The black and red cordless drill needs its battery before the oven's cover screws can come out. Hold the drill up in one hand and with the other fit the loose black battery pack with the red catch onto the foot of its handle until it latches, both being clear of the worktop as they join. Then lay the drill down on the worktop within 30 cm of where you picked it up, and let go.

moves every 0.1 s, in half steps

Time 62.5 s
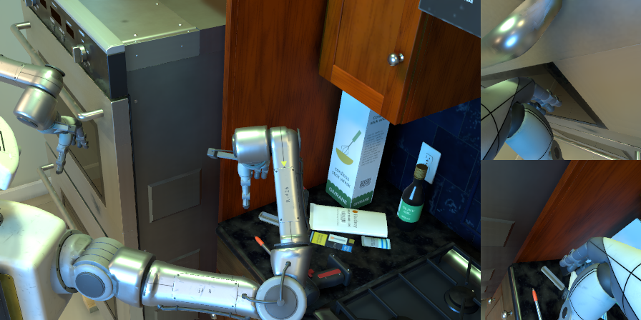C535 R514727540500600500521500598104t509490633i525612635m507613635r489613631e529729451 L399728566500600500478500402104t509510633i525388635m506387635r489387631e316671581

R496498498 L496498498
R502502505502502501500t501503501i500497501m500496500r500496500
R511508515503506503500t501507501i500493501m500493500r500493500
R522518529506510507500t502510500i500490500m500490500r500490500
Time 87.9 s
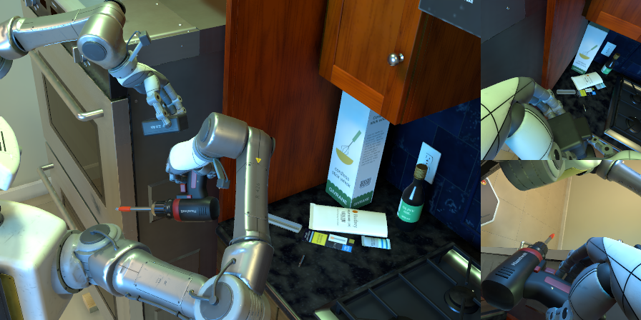C535 R481702518524577559403521512043t514522634i524583635m506580635r490578631e503695416 L469672528550573453473461412052t513483634i525415635m506414636r489414631e357652555

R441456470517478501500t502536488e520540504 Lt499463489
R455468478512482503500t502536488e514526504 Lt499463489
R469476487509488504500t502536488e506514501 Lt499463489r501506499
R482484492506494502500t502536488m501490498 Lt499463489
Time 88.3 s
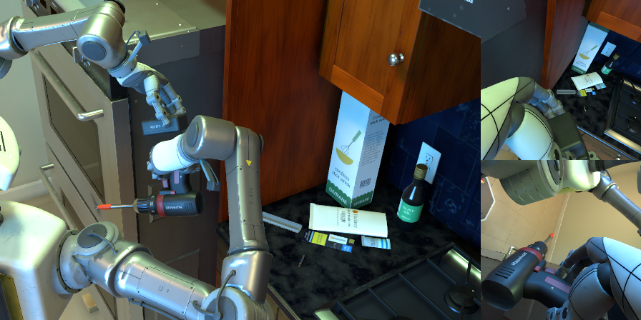C535 R473697514517571568402520504043t514522634i525583635m506580635r490578631e505701415 L469672528550572453473461412052t513483634i525415635m506414636r489414631e357652555

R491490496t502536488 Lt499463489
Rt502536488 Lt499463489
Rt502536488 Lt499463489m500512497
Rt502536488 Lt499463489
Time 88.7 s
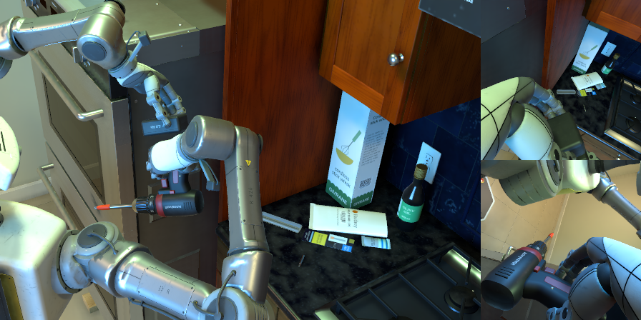C535 R473697514517571568402520503043t514522634i525583635m507580635r490578632e505701416 L469672528550573453473461412052t513483634i525415635m507414636r490414631e357652555

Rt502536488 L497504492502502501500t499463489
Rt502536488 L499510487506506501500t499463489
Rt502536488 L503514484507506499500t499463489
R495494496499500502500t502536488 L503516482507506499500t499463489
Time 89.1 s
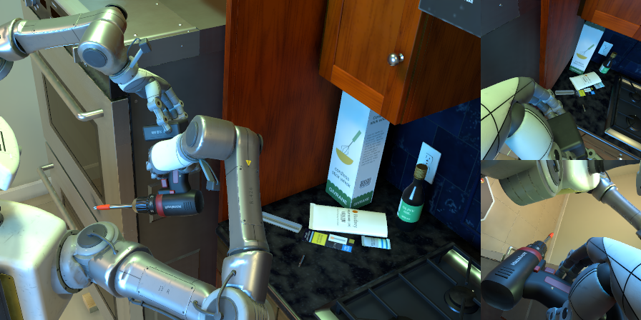C535 R473697514517571568402520503043t514522634i525583635m507580635r490578632e505701416 L470675526549574454470465411052t513483634i525415635m507414636r490414631e358653555

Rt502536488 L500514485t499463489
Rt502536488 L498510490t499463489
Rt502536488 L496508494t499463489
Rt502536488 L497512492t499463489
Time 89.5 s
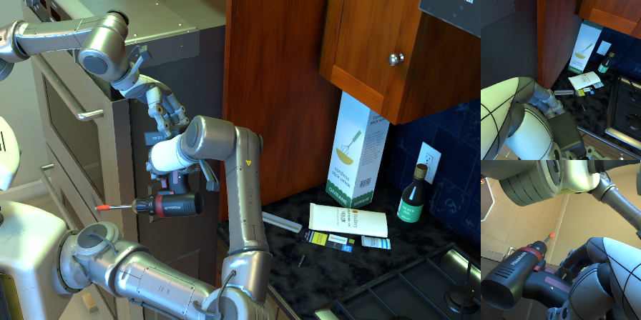C535 R473697514517572568402520503043t514522634i525583635m507580635r490578632e505701415 L470677525549575455469466411052t513483634i525415635m507414635r490414631e358653555

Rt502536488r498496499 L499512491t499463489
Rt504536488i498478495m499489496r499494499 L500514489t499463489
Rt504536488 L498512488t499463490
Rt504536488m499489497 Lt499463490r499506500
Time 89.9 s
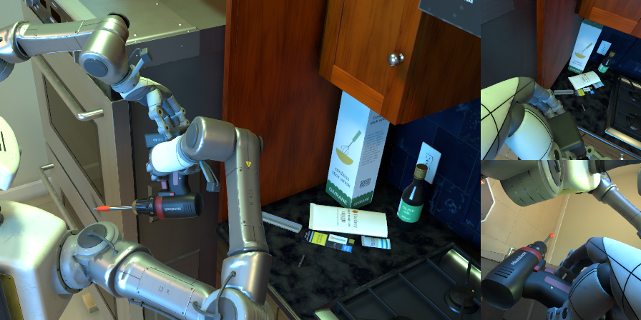C535 R473698514517572568402520503043t514522634i525583635m507580635r490577631e505702415 L470678524549575455469466411052t513483634i525415635m507414635r490414631e359653555

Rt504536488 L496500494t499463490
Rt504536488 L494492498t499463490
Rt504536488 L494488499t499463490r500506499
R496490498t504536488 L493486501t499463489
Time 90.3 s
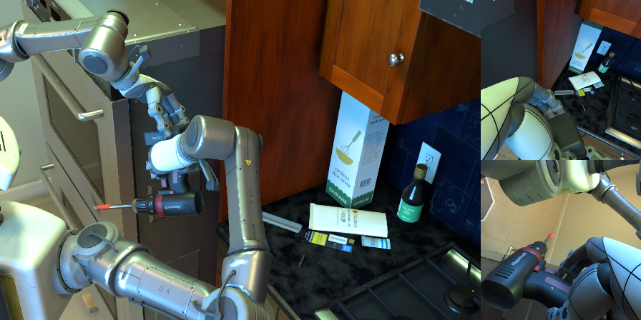C535 R473697514516571568402520503043t514522634i524583635m506580635r490577631e505701416 L470677525548575455469466411052t513483634i525415635m507414635r489414631e359653555

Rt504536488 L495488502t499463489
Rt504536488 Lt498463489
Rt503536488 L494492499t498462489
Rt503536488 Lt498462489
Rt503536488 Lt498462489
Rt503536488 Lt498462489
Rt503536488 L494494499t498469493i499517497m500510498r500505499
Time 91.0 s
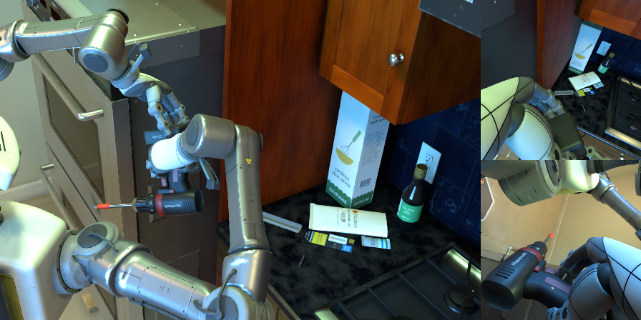C535 R473696514516571568402520503043t514522634i524583635m506580635r490577631e506701416 L470676525548575455469466411052t513483634i525415635m507414635r489414631e359653555

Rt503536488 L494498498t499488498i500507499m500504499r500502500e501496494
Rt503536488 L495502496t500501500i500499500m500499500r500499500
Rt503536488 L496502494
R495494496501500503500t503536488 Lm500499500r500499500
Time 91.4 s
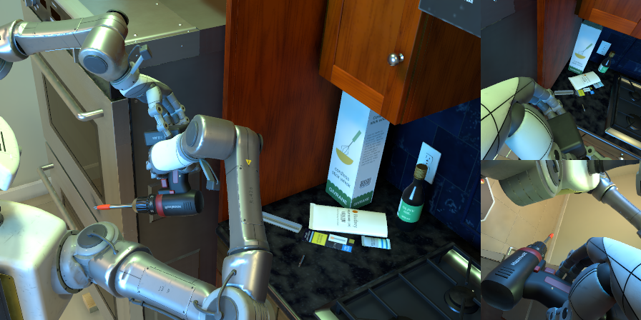C535 R473697514517571568402520503043t514522634i524583635m506580635r490577631e505701416 L470677525549575455469466411056t513485634i525413635m507413635r489413631e358652554

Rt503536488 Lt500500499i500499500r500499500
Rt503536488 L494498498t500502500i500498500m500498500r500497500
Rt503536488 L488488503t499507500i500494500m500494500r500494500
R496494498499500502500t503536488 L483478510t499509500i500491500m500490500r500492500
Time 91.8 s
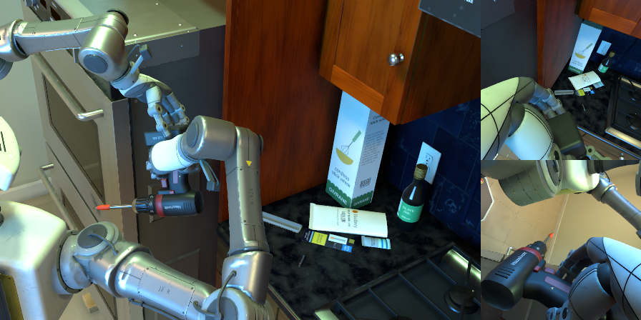C535 R473697514516571568402519503043t514522634i524583635m506580635r490577632e505701416 L470676525548575455469466411062t512488634i525410636m507410636r489409631e358652555

R504500500498502506500t503536488 L476468516t499509500i500490500m500490500r500490500
R516510503494506508500t503536488 L472464519t499505500i500494500r500494500
R533522505490512513500t503536488 L475466518i500499500m500499500r500498500
R546532509488516517500t503536488 L481474514m500502500r500501500
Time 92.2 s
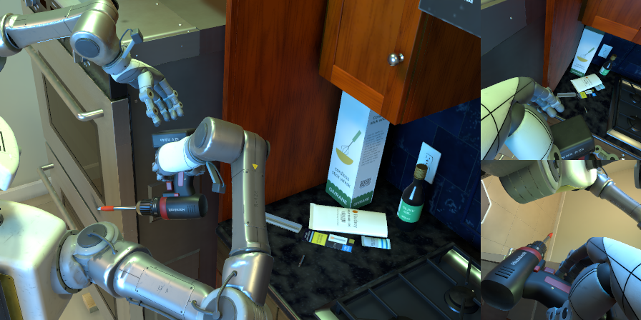C535 R477701516515575564401514507043t514522634i525583635m506580636r490577632e504701414 L465669529548575454469466411079t511496634i525401636m507400636r489400632e354651555

R556542511487518520500t503536488 L489484506
R564546514483520523500t503536488 Li500501500r500501500
R565548515482522523500t503536488e503494503
R565550515482524523500t503536488e507494509
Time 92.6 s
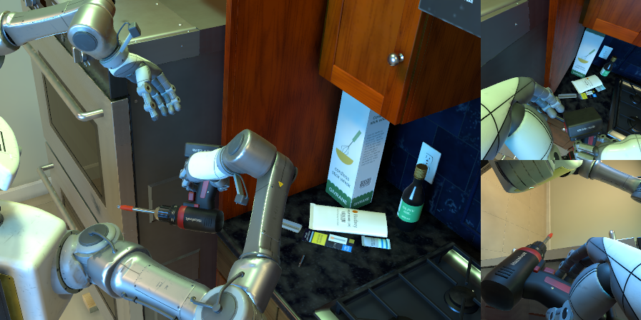C535 R491712519511584552402500520043t514522634i524583635m506580636r490577632e503700414 L464668530548575455469466411078t511496634i525402636m507402636r489401632e353651556

R565550515482524523500t503536488e510492513
R565550515482522523500t503536488
R566548518483522523500t503536488
R566548518483522523500t503536488
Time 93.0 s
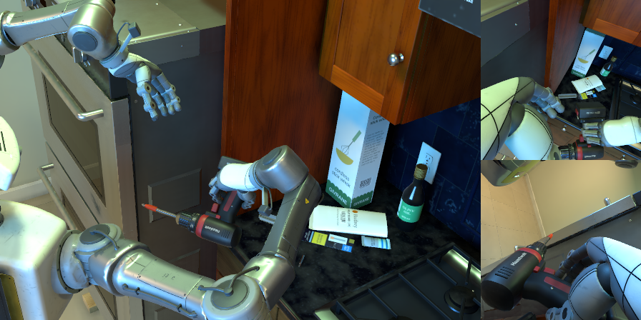C535 R504724522505591540407490535043t514522634i524583635m506580636r490577632e506698418 L464668530548575455469466411078t511496634i525402636m507402636r489401632e353651556

R567550516483522523500t503536488
R567550516482522523500t503536488
R567548516482524523500t503536488e531500544
R566550518483524523500t503537488
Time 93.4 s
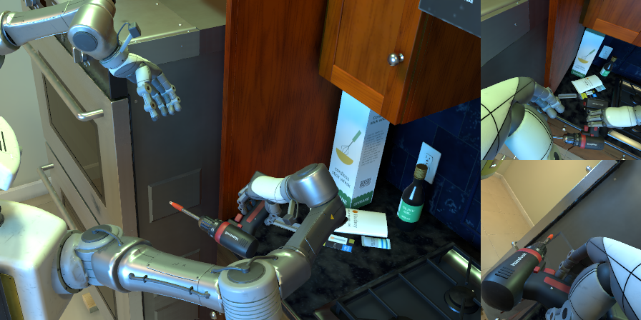C535 R521739526493597525418480554043t514522634i524583635m506579636r490577632e511696426 L464668530548575455469466411078t511496634i525402636m507402636r489401632e353651556

R566550518484522522500t503537488
R567550516484522522500t503537488r499496499
R569548517483522523500t503537488
R568548518483522523500t503537488
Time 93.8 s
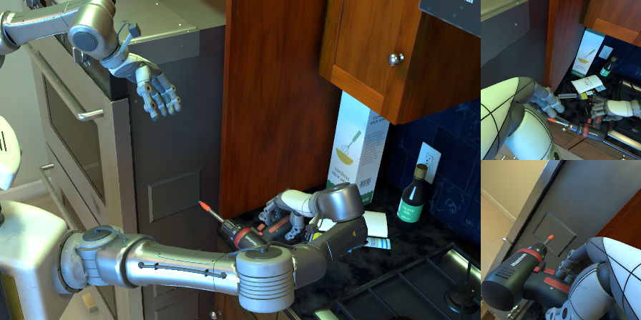C535 R535750529482597516430476568043t514522634i524583635m506579636r490576632e518697438 L464668530548575455469466411078t511496634i525402636m507402636r489401632e353651556

R566550518483522523500t503537488
R566550518483522523500t502537488
R568550518483522523500t502537488
R566550519484522522500t502537488
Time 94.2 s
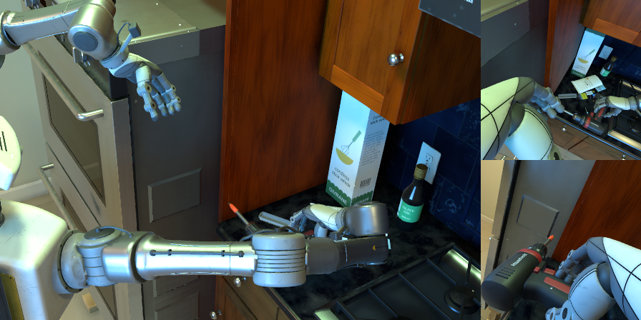C535 R552765534465594506449476583044t514522634i524583635m506579636r490576631e525701455 L464668530548575455469466411078t511496634i525402636m507402636r489401632e353650556

R556554515486518518500t502537488
R543558512489514515500t502537488
R521554507494508508500t502537488
R505548504t502537488
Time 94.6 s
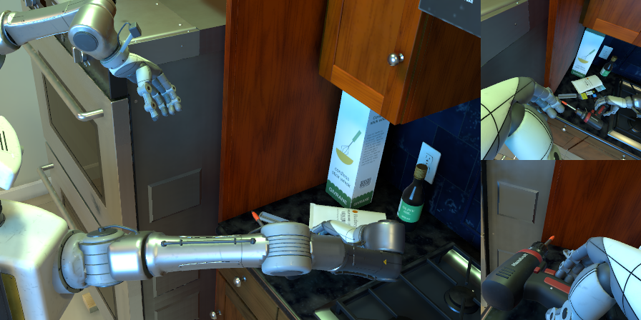C535 R562779536456590501461480590044t514522634i524583635m506579636r489576631e530710469 L464668530548575455469466411078t511496634i525402636m507402636r489401632e353650556

R496540500502500501500t502537488
R494534499t502537488e504522530
R496524500t502537488e504522526
R496514500t502537488e503518519
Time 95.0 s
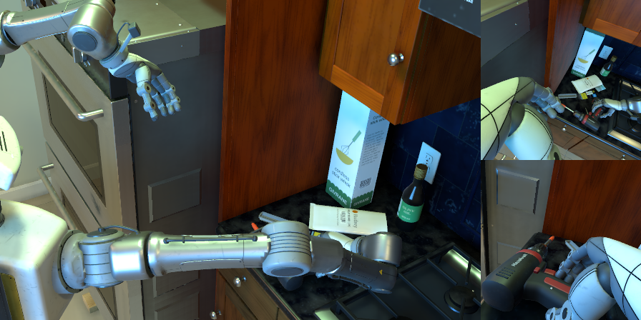C535 R562789537456590501461480590044t514522634i524583635m506579636r489576631e530714473 L464668530548575455469466411078t511496634i525402636m507402636r489401632e353650556

R497508497t502536488
R496504498t502537488
R494500498t501536488i500478495r500496499
Rt501536488
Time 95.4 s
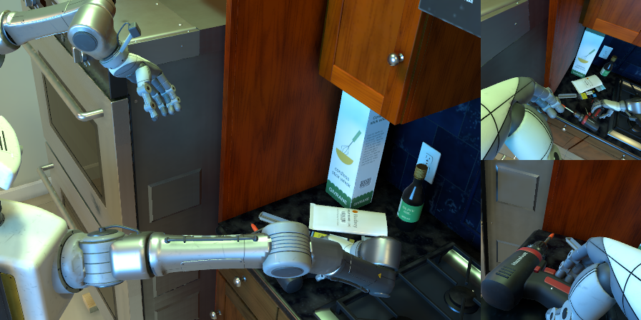C535 R562792537456590502461479590043t514522634i524583635m506579636r489576631e531715474 L464668530548575455469466411078t511496634i525402636m507402636r489401632e353650556

Rt501536488
R496494498t501537488
R496490498t501537488
Rt501537488
Rt501536488
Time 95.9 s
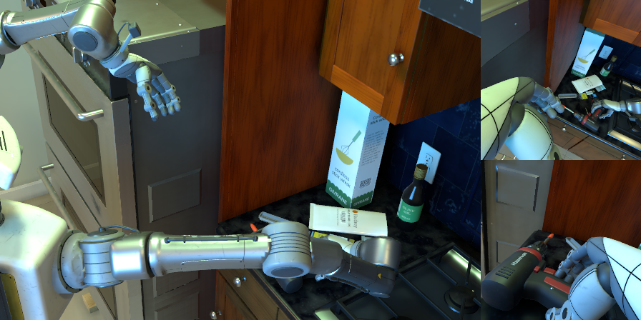C535 R562792537456590502461479590043t514522634i525583635m506579636r490576631e531715474 L464668530548575454469466411078t511496634i525402636m507402636r489401632e353650556

Rt501537488
Rt501537488
Rt501537488
Rt501536488
Rt501536488
Rt501537488
R494496498t500519496i499489498m500495498r500498499
Rt500500499i500499500m500499500r500499500
R496494498500500500500t500499500i500501500m500501500r500501500
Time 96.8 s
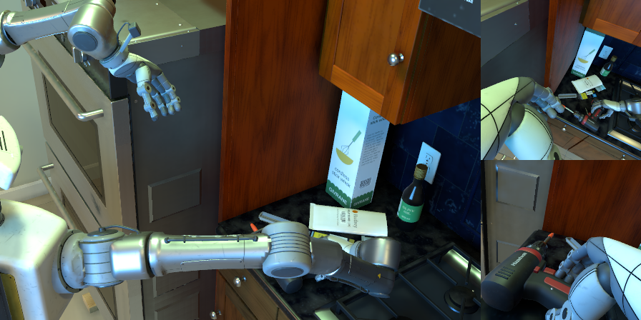C535 R562792537456590502461479590045t514520634i524583635m506580635r490576631e531715474 L464668530548575455469466411078t511496634i525402636m507402636r489401632e353650556

hold
Rt500501500i500501500m500501500r500502500
Rt500501500i500501500m500502500r500502500
Rt500497500i500505500m500505500r500505500
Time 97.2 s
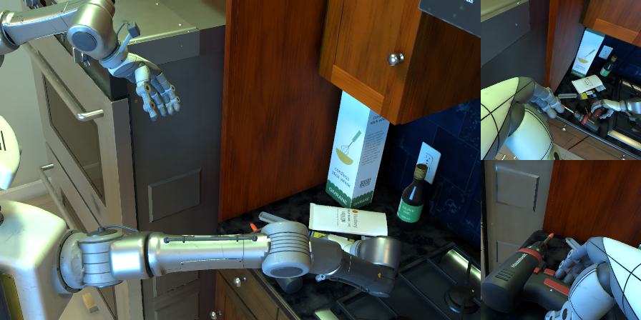C535 R562791537456590502461479590049t513518634i524585635m506581636r490578631e531716474 L464668530548575455469466411078t511496634i525402636m507402636r489401632e353650556

R496498498t499492500i500508500m500508500r500511500
Rt499492500i500507500m500507500r499509500
Rt499496500r499510500
Ri501500500r499504500
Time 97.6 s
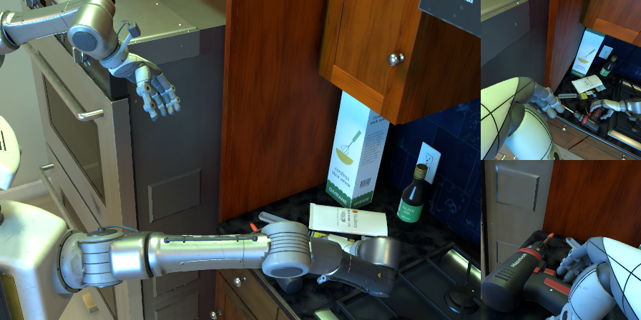C535 R562791537456590502461479590064t512511634i524593635m506590636r489590632e531716474 L464668530548575455469466411078t511496634i525402636m507402636r489401632e353650556

Rt500501500i501498500
R496490498t500497500i500502500m500504500r500504500
R496478498i500502500
R497462497i500501500
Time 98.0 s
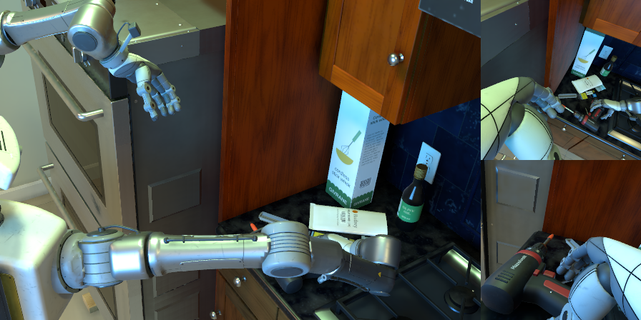C535 R562790537456590502461479590068t512509634i525594636m506593636r489595632e530715473 L464668530548575455469466411078t511496634i525402636m507402636r489401632e353650556

R497446497r500500499
R496428498r500499500
R496412498
R496408498502500501500
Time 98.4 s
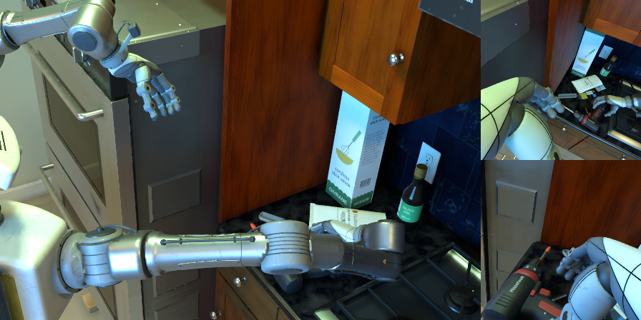C535 R562776536456590502461480590069t512508634i525594636m506594636r489594631e529709469 L464668530548575454469466411078t511496634i525402636m507402636r489401632e353650556

R496414498
R496432498
R496450498500500500500
R496470498
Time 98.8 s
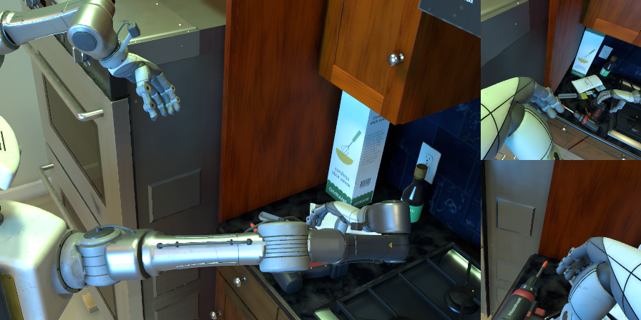C535 R562761536456590502461479590069t512508634i525594636m506594636r489594632e528705465 L464668530548575454469466411078t511496634i525402636m507402636r489401632e353650556

hold
hold
R496498498
hold
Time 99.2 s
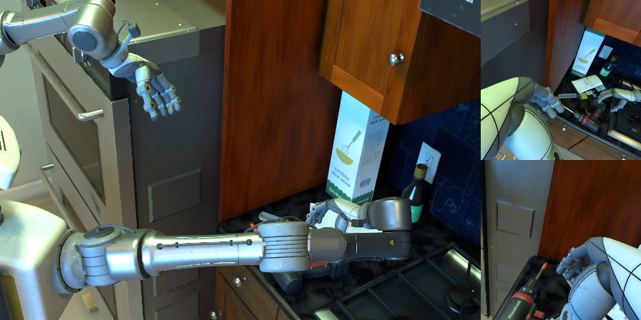C535 R562760537456590502461479590069t512508634i525594636m506594636r489594632e528705465 L464668530548575454469466411078t511496634i525402636m507402636r489401632e353650556

hold
hold
hold
hold
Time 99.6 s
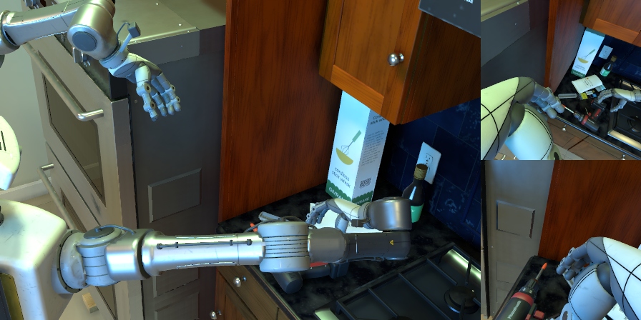C535 R562760537456590502461479590069t512508634i525594636m506594636r489594632e528705465 L464668530548575455469466411078t511496634i525402636m507402636r489401632e353650556

hold
hold
hold
hold
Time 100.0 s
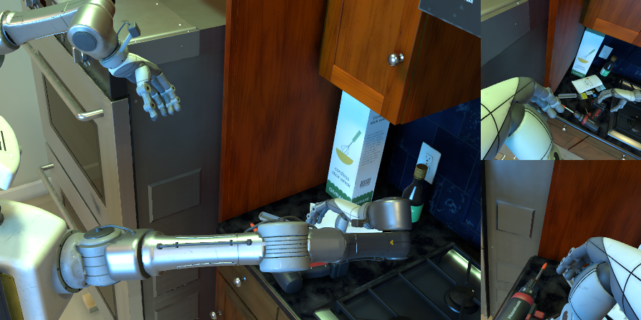C535 R562760537456590502461479590069t512508634i525594636m506594636r489594632e528705465 L464668530548575455469466411078t511496634i525402636m507402636r489401632e353650556

done
